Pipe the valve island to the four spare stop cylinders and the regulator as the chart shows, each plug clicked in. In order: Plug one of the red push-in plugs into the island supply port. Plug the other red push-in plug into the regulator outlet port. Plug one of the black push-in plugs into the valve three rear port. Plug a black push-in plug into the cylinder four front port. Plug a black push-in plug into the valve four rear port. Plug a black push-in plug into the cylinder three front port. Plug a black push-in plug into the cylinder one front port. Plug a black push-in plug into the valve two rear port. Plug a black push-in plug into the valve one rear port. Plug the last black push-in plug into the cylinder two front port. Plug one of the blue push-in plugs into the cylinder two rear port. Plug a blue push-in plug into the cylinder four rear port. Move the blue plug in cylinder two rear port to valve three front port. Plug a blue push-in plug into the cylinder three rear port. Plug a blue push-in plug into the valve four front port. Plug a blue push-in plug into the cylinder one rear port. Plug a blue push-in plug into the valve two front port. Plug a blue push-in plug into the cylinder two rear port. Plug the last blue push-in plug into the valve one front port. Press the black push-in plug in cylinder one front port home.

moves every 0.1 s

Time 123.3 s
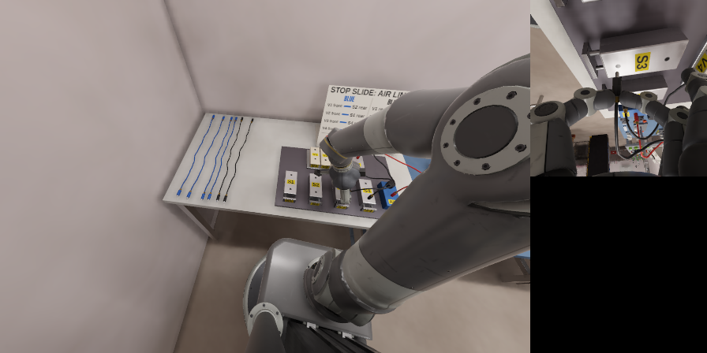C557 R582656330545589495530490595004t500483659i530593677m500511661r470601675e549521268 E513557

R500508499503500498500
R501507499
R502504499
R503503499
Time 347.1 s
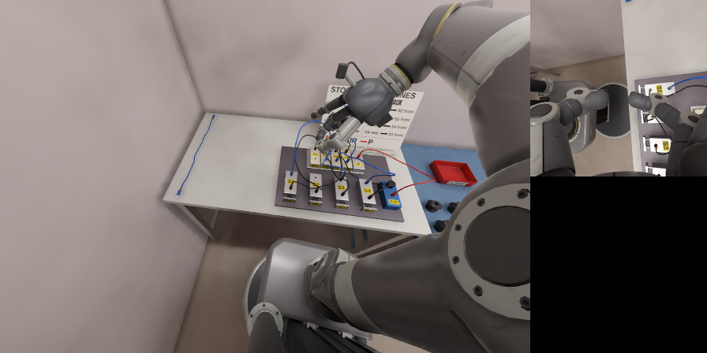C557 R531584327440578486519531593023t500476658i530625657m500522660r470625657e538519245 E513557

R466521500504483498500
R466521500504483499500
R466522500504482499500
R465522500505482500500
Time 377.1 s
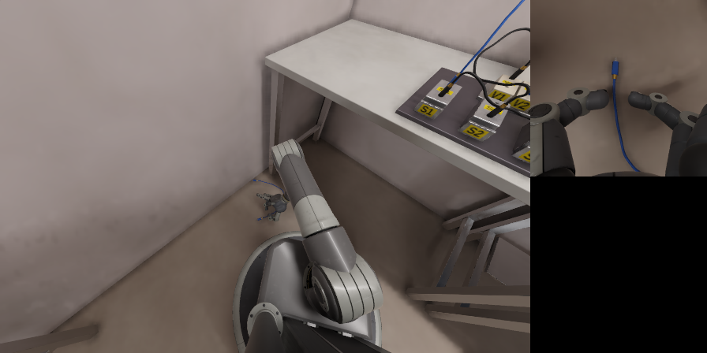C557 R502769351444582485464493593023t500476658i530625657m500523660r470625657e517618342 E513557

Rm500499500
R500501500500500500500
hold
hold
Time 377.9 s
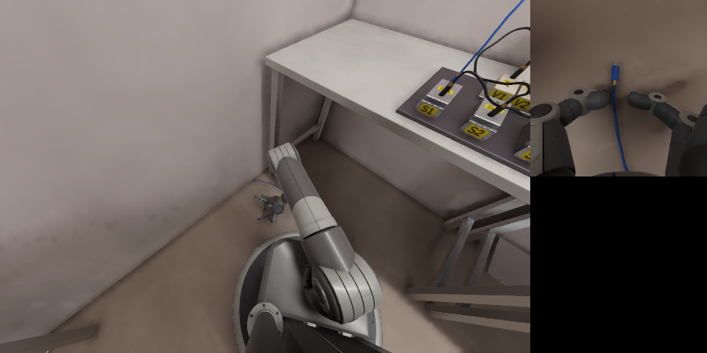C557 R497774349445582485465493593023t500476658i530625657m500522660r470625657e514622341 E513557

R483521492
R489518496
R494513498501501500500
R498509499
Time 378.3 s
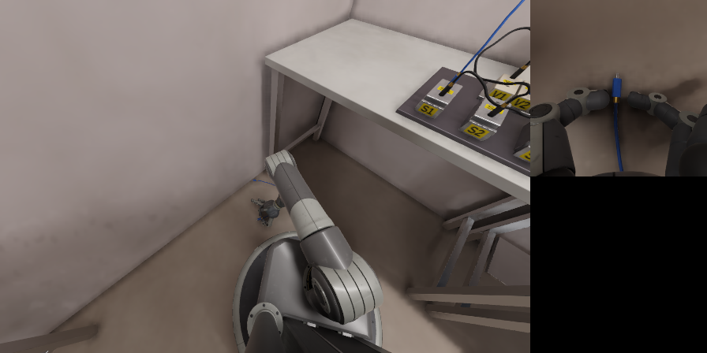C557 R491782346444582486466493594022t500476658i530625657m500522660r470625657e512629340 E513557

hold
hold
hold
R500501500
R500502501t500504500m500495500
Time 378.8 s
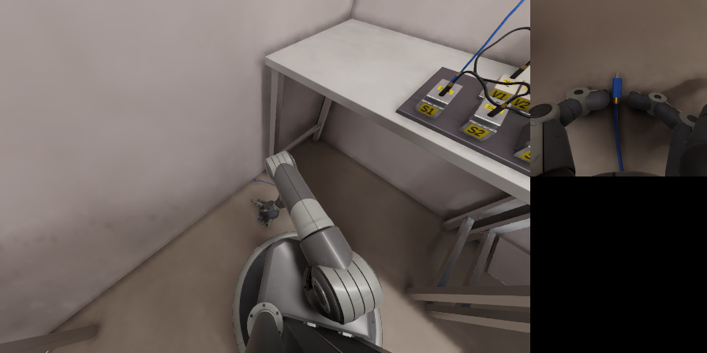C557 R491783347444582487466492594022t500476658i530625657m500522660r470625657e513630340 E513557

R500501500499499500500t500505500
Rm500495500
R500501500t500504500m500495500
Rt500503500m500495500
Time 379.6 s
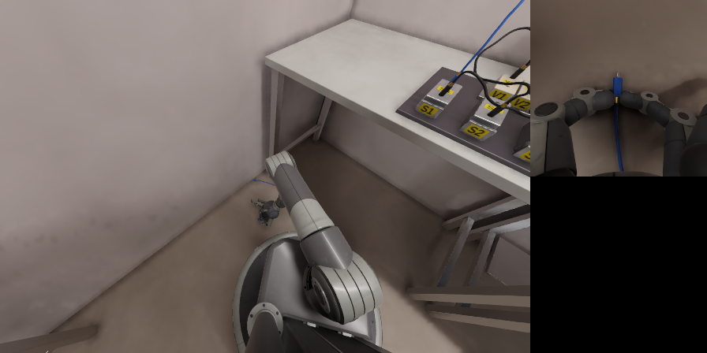C557 R492783346445582486465492593005t500483658i530625657m500512661r470625656e513630340 E513557

Rt500502498i500498502m500495496r500497503
Rt500504498i500497503m500493496r500495504
R500497500m500494497r500494505
R500493500i500497502m500493497r500496504
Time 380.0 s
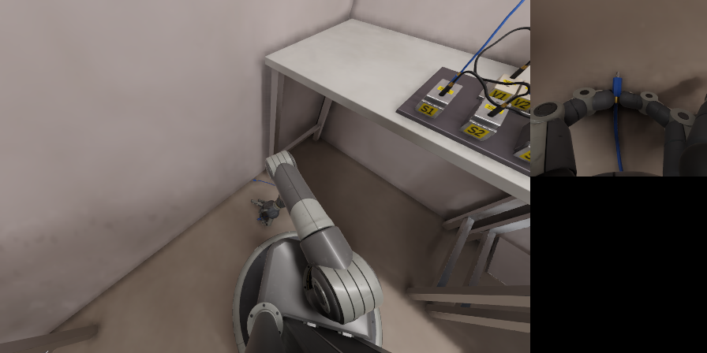C557 R492782347445582486465492593005t500483658i530622659m500511660r470622659e513629340 E513557

R499488500t500505498i500497502r500494505e496488500
R499483500t500505497i500497502m500492496r500494505e495484500
R500484500500500500500t500506497i500492506m500491496e496484500
R501487500t500506496m500490495r500494504e497488500
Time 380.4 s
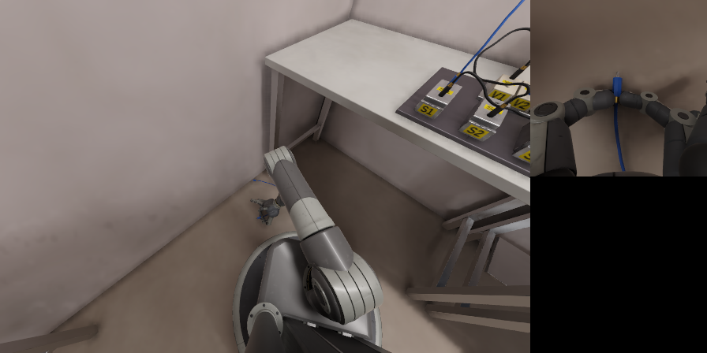C557 R491776347445582486465492594005t500483658i530616664m500511661r470616664e511624340 E513557

R500493500t500507496i500492506m500489494r500494504e501494501
Ri500492505r500494504e502499501
Rt500508495i500492505m500488493r500492505
Ri500492505m500487493r500492505
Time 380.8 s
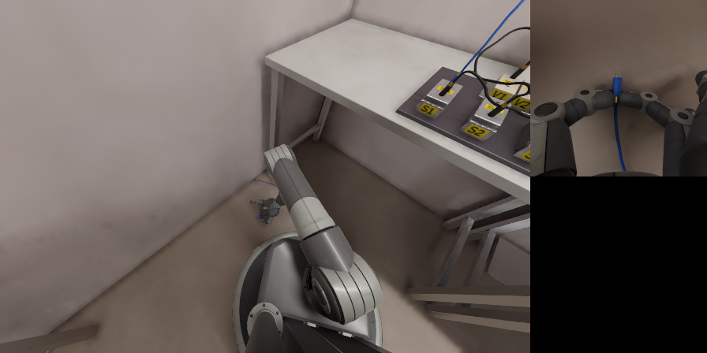C557 R491774347445582486465493594005t500483658i530607670m500511661r470608670e511622340 E513557

R500499500t500509495i500492505m500486492r500493504
R498493500499501502500i500492504r500493504
R494486499498502503500
R490476498497503505500i500495502r500494503
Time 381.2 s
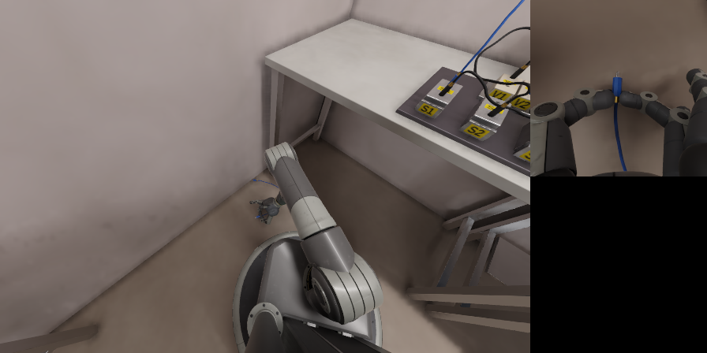C557 R490770346442580485468494594005t500483659i530598675m500511661r470600674e512619341 E513557

R487467497497504507500
R485461497496505508500t500510494i500497501m500484491e505473501
R483459496495506509500t500512493m500482489r500497501e505473500
R483458496495506510500i500500501m500481488r500499500e508473500
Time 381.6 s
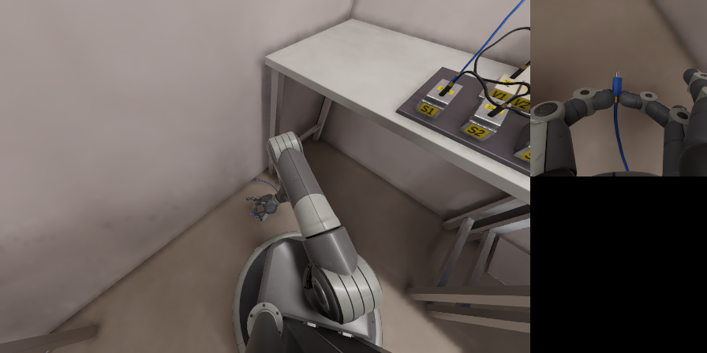C557 R483752345432572487476496597005t500483659i530595676m500511661r470596676e514607341 E513557

R483457496496505510500t500513492i500502499r500501499e512473500
R483457495496505510500i500504498m500480487r500504498e512473499
R483457495496505511500t500514492i500504498m500479487r500505498
R484457496497505511500t500514491i500504498m500479486r500504498
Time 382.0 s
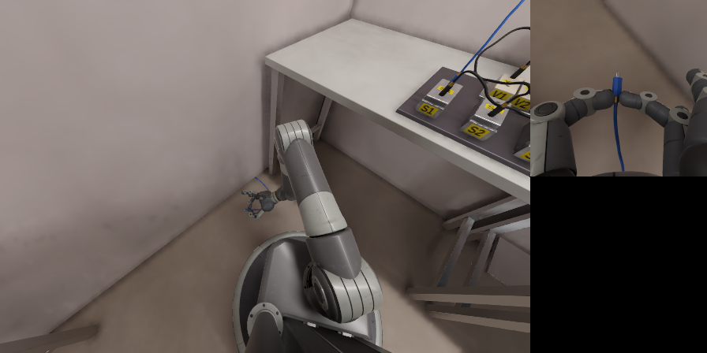C557 R475733343421560489485498599005t500483659i530599674m500511661r470600674e519595340 E513557

R484457496497504511500t500515491i500503499m500478486
R484457495497504512500t500515490m500477485
R485457494497504512500e514481497
R486457494498504512500t500516489i500499500m500476483e512481496
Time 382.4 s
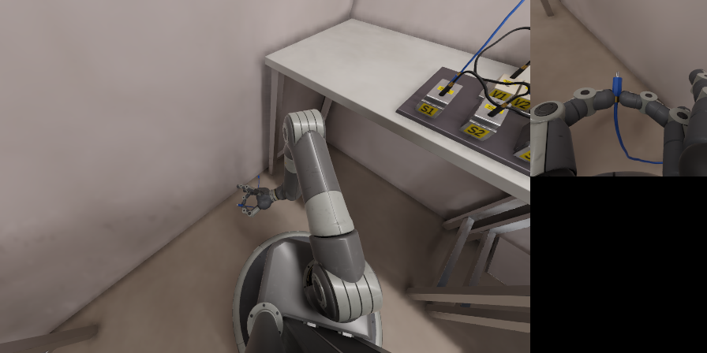C557 R468714340412547493492499600005t500483659i530602673m500511661r470601673e525584339 E513557

R487457494498503512500m500475483r500499501
R491456494498502513500t500517489i500498501m500475482
R496455495499500513500
R500454498499500510500t500518488i500498501m500473481r500498501
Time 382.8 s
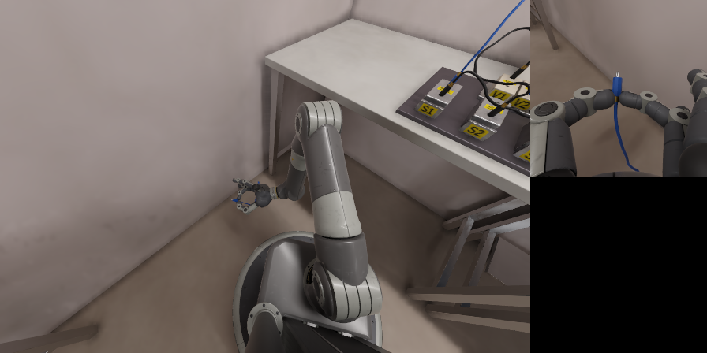C557 R465694338405531495495500600005t500483659i530600674m500511661r470600674e532575336 E513557

R501454501499499507500e510470486
R501453503500499505500i500497501m500472480r500497501e505467481
R501454504500499504500t500519487m500472479r500497501
R501453505
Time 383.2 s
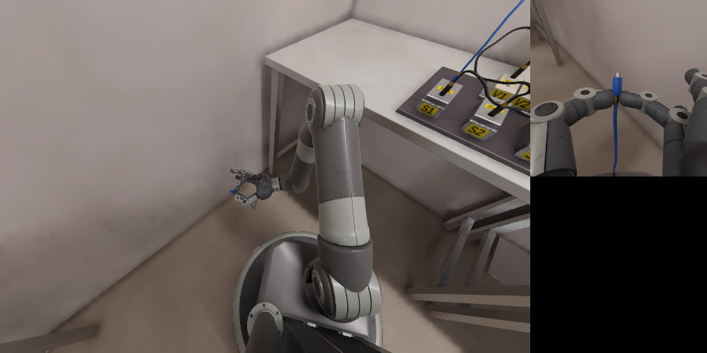C557 R465673339403525494494500600004t500483659i530597675m500511661r470597675e535560328 E513557

R500453506499500503500i500498501m500471479r500498501
R500453506t500518488i500498501m500473481r500498501
R501454507t500518487m500472480
R501453507500499502500i500498501m500473481r500498501
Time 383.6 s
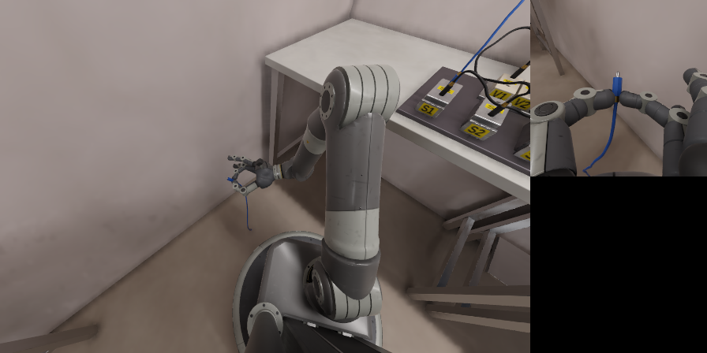C557 R465652342403524494494500600004t500483659i530595676m500511661r470595676e537545315 E513557

R501454507m500473480
R501454507t500519487i500499500m500471479r500499500
R500453507500500501500t500518488i500499500m500473481
R500453507t500515490i500499501m500477485r500499500
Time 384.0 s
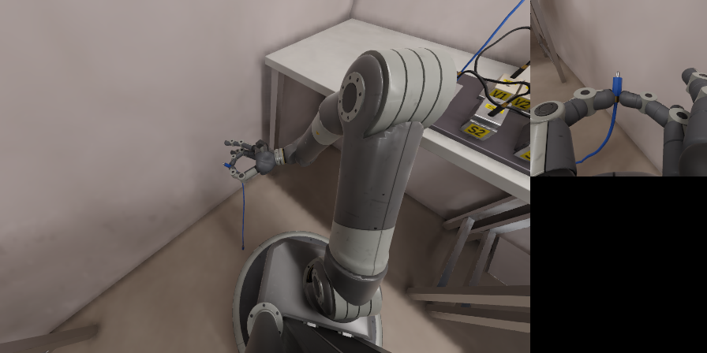C557 R466632345403523494494500600004t500483659i530593676m500511661r470593676e539533300 E513557

R500454507500500501500t500517488m500475482
R501454508t500519487i500501500m500473480r500501500
R501453508500501501500t500518488m500473481
R501453507t500518487m500473480
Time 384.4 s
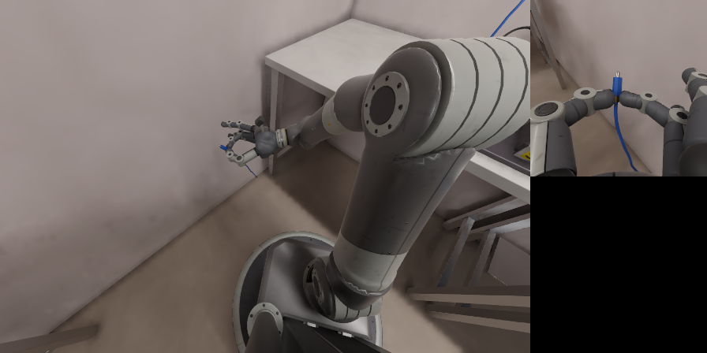C557 R466611349403522495495501600004t500483659i530594677m500511661r470594676e540526285 E513557

R500453507t500519487m500471479
R500454508500501501500t500516489i500498500m500475483r500498501
R501453507500502501500i500499500m500476484r500499501
R501453507501502501500m500477484
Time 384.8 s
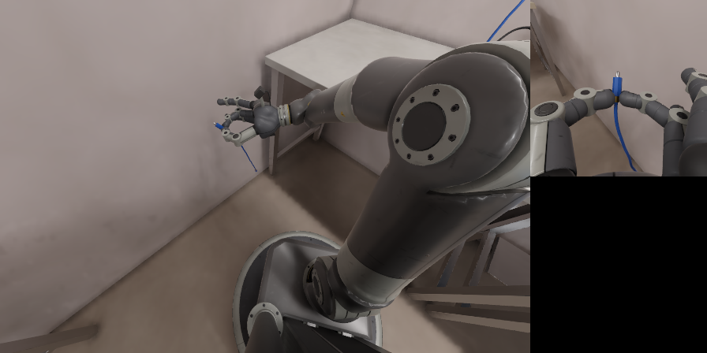C557 R466591352402522497497501600004t500483659i530593677m500511661r470594677e542522273 E513557

R501453507501502500500t500514491m500479487r500499500
R501454507500503500500t500512492i500500501m500482489
R501453506500503500500t500511493m500484490
R501453507500503500500t500513492i500501500m500481488r500501500
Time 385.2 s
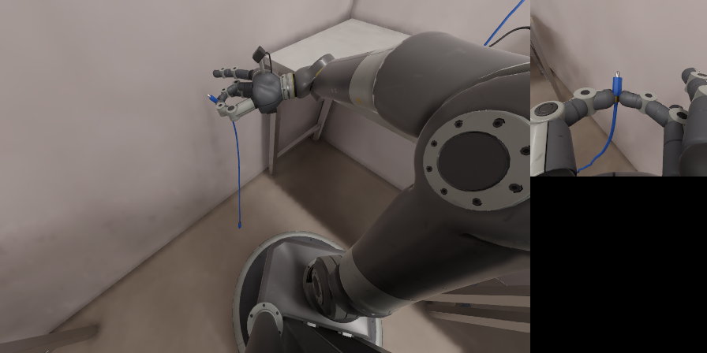C557 R467570355403523501501500600004t500483659i530593677m500511661r470592677e543520263 E513557

R501453507500504500500t500514491m500479486
R501454507500504500500t500516489m500476483r500502499
R501454507500505500500t500518488m500474481
R502453507500505500500t500519487m500471479
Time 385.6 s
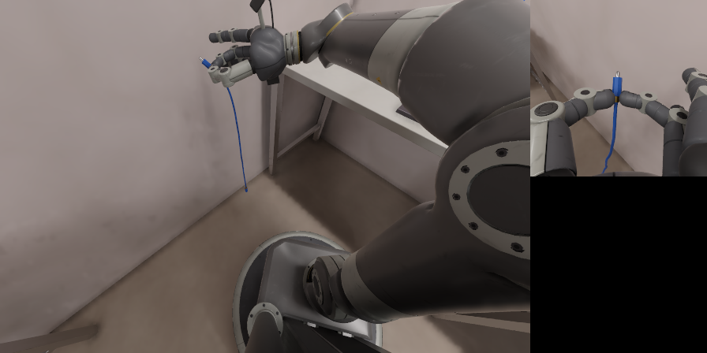C557 R467549358403523507508501600004t500483659i530594677m500511661r470594676e543519257 E513557

R502452506501506499500
R501453506501507499500t500518488m500473481
R501453505500507499500t500515490i500499500m500477485r500498501
R502455506500507499500t500517488m500475482r500499501
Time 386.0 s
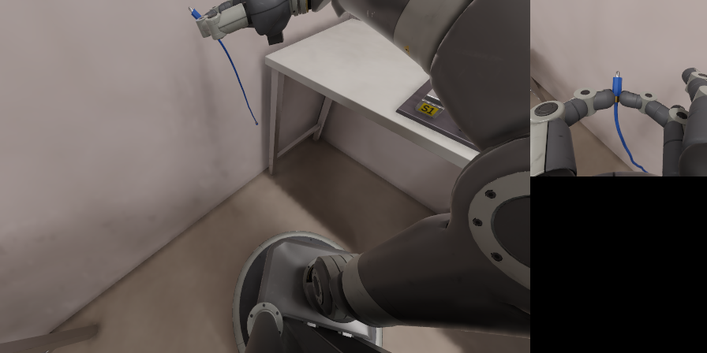C557 R468529361405526516517500599004t500483659i530594677m500511661r470594676e543519252 E513557

R502456506500507499500t500515490m500477485
R501462505500507499500t500517488m500475482
R501470504500506500500t500518487i500501500m500473480
R501479502500505500500
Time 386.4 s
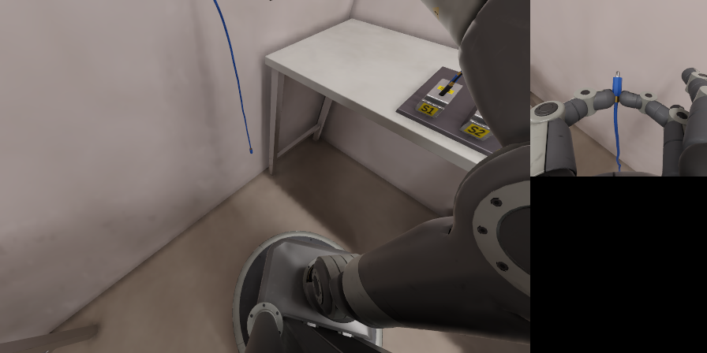C557 R468513363407528525526500597004t500483659i530594677m500511661r470594677e543519251 E513557

R500487502500503500500t500515490i500498501m500478485r500497501
R500493501t500511492i500495502m500483489r500496502
R500498500t500510493i500497501m500485491r500497501
Ri500500499r500501500
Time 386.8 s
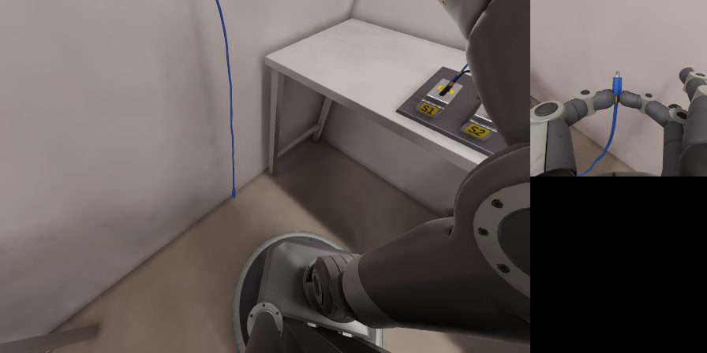C557 R468511364408528527528500596004t500483659i530591678m500511662r470590678e543519251 E513557

Ri500502499r500502499
hold
Ri500503499r500502499
hold
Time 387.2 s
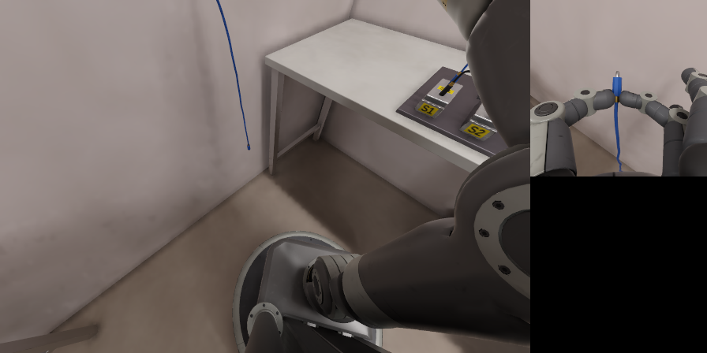C557 R468511364408527527528500596004t500483659i530593677m500511662r470593677e543519251 E513557

hold
hold
R500499500
R500497500e502497500
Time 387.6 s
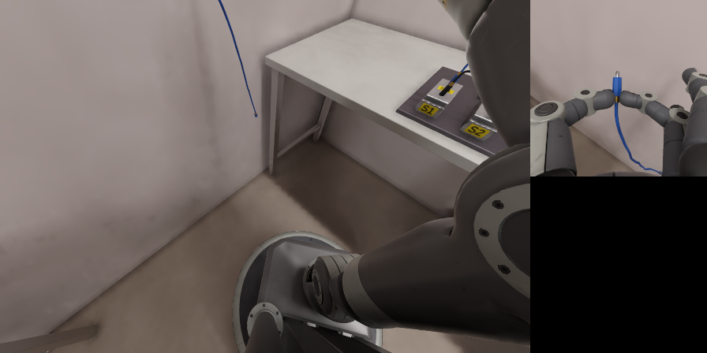C557 R468511364408527527528500596004t500483659i530594676m500511662r470593677e543519251 E513557

R500494500e502493499
R500491500e500490499
R501488500e500487499
R501484500e500484499
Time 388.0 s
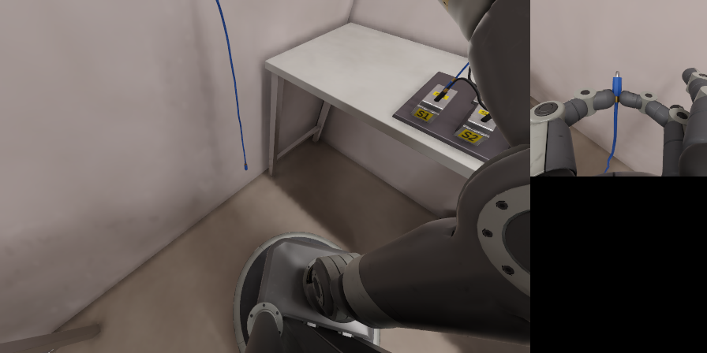C557 R468511364408527527528500596004t500483659i530594676m500511662r470593677e544519251 E513557

R500481500e500481499
R500479500e500479500
R500477500e500479500
R500474500e500479501
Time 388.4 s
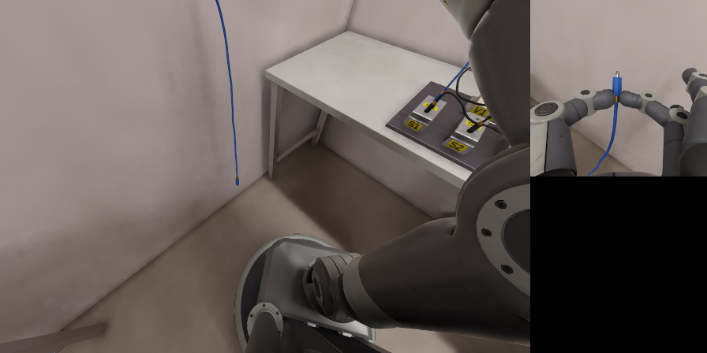C557 R468510364408527527528500596004t500483659i530594676m500511662r470593677e544520251 E513557

R500475500e500479501
R501477500e500479500
R500479500e500479499
R500478500e500479500
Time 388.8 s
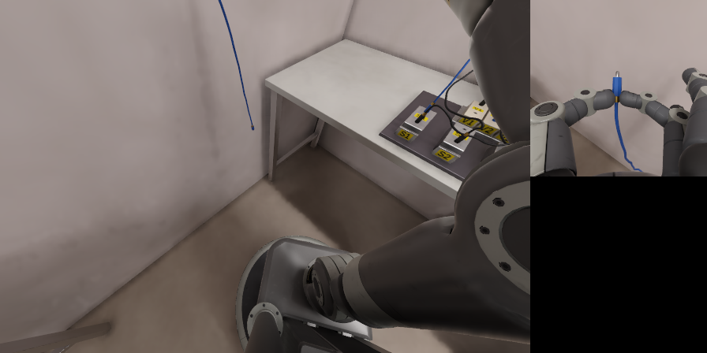C557 R468510364408528527528500596004t500483659i530594676m500511662r470593677e544520251 E513557

R500478500e500479500
R500479500e500479500
R500480500e500479499
R500480500e500479499
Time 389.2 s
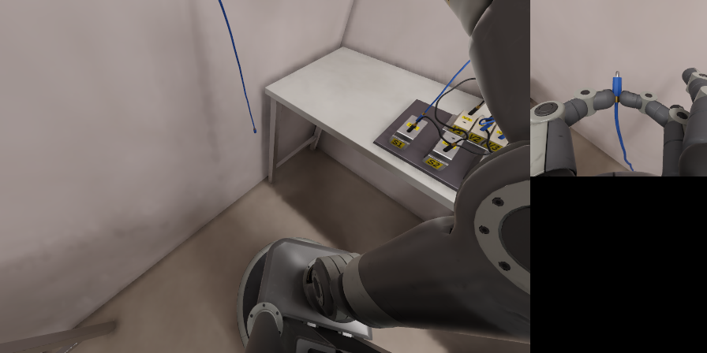C557 R468510364408528527528500596004t500483659i530594676m500511662r470593677e544520251 E513557

R501478500e500479500
R500479500e500479500
R500480500e500479499
R500479500e500479499
